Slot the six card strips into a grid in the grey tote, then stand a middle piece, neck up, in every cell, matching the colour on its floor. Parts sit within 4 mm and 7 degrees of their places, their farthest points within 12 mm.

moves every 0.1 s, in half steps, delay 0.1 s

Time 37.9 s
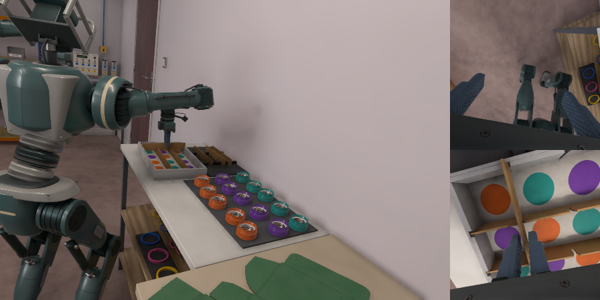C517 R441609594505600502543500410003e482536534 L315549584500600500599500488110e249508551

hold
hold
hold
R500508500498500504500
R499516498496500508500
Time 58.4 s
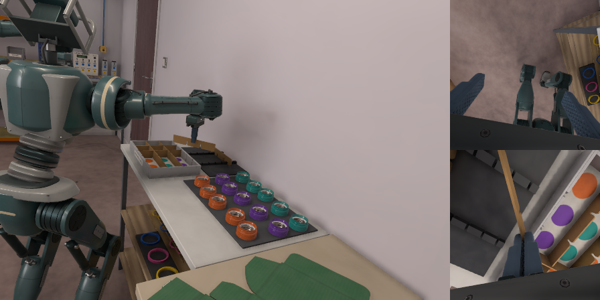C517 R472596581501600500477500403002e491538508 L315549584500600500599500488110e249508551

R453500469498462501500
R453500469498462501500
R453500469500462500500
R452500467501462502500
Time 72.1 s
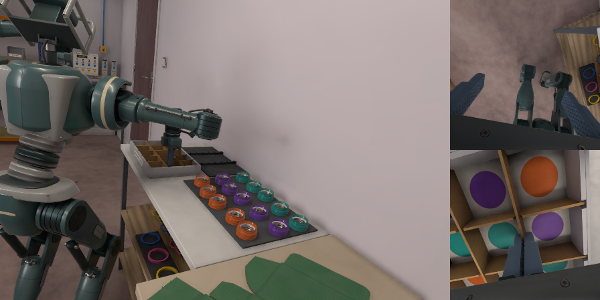C517 R454615548500600501548501412002e492551483 L315549584500600500599500488110e249508551

hold
R502506499500500500523
hold
hold
hold
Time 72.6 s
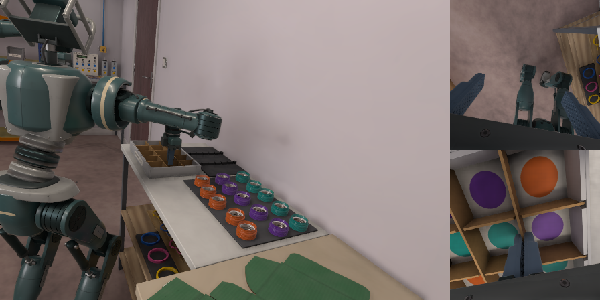C517 R454615548500600500548500412002e492551483 L315549584500600500599500488110e249508551

hold
hold
hold
hold
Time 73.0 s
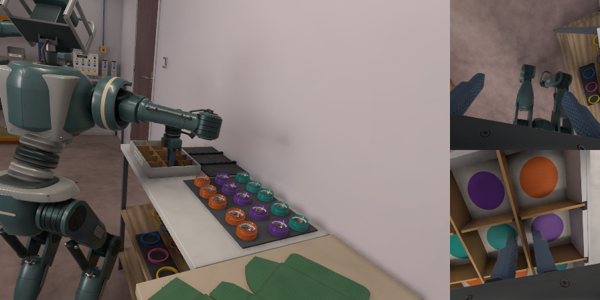C517 R454615548500600500548500412025e492551483 L315549584500600500599500488110e249508551

R500498500
R500484500
R498468501
R498456501
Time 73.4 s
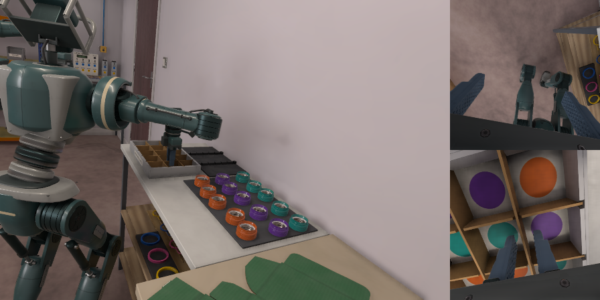C517 R454612548500600500548500412025e492551483 L315549584500600500599500488110e249508551

R500450500
R500440500
R500436500
R500448500
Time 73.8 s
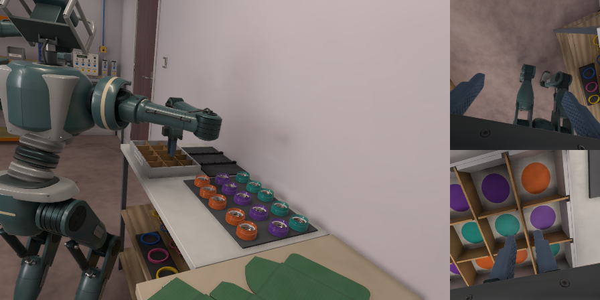C517 R454600548500600500548500412025e492550483 L315549584500600500599500488110e249508551

R500466500
R500484500
hold
R500500500
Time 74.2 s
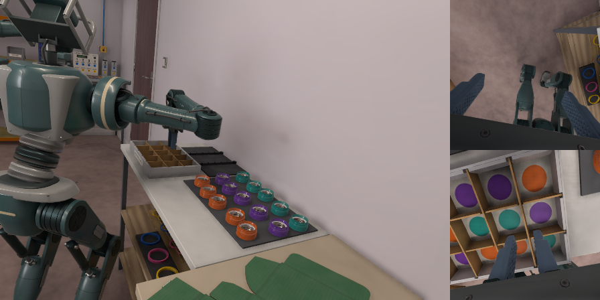C517 R454595548500600500548500412025e492550483 L315549584500600500599500488110e249508551

hold
B500500499
B499499491
B497498475
B495496457
B494495443
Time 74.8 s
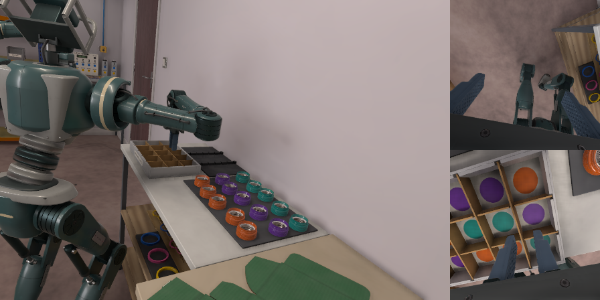C517 R458595541500600500543500409025e492550474 L322549586500600500598500482110e254508556

B493494435
B492494432
B492494435
B493495444
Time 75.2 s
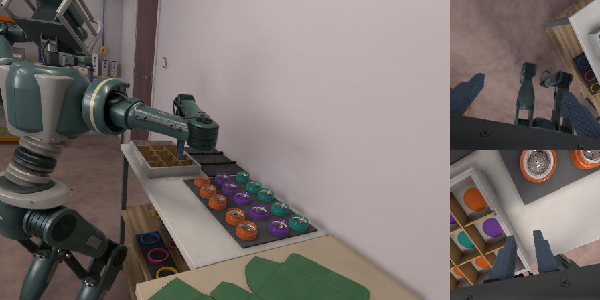C517 R468595517500600500524500403025e488550444 L343549587500600500593500463110e270508571

B495496457
B498498474
hold
hold
